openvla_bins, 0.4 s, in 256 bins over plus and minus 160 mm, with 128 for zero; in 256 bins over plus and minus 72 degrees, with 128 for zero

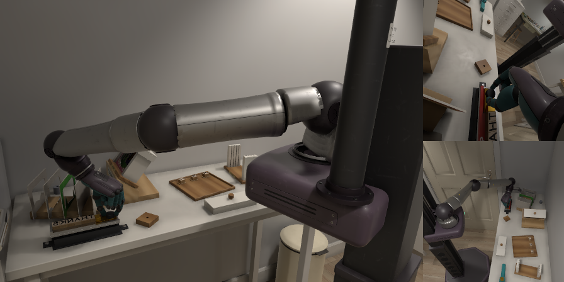R -290 204 912, -4 95 31, 100 1 8, 11, tips 14 28 124, 16 63 125, 7 44 63, -10 41 57, -22 41 51. Base. Camera 533, 4 -96 -29

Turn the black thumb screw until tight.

127 128 127 127 148 134 0 128 128 128 128 128 128 128 129 128 128 129 128 128 129 127 128 128 128
